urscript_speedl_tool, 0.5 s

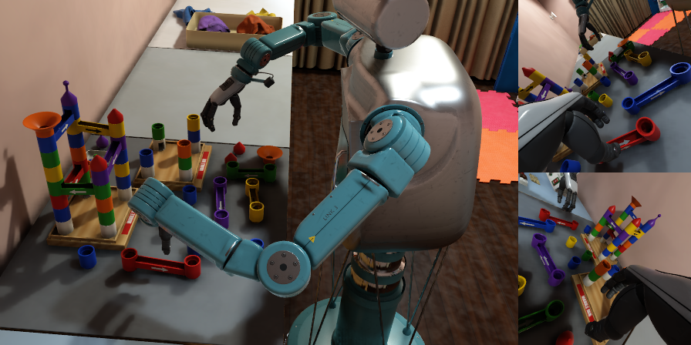R -72 764 1350, 0 100 0, -89 0 -45, 57, tips 15 11 124, 21 82 126, 4 83 126. L -173 815 899, 0 100 0, 13 0 -99, 40, tips 16 -21 124, 21 -75 125, 4 -77 125. Base. Camera 1663, 2 57 82, 100 -4 0

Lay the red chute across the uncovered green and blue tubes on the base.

speedl(in_tool([0.000, 0.000, 0.001, 0.00, 0.00, 0.02]), a=5) # right
rq_move(103) # right
set_thumb([0.000, 0.000, 0.000]) # right
set_index([0.000, 0.000, 0.000]) # right
set_middle([0.000, 0.000, 0.000]) # right
speedl(in_tool([-0.031, -0.024, 0.056, 0.00, 0.00, 0.41]), a=5) # left
rq_move(136) # left
set_thumb([-0.001, 0.011, 0.002]) # left
set_index([0.000, -0.006, 0.001]) # left
set_middle([0.000, 0.000, 0.000]) # left
set_base([0.000, 0.000, 0.000])
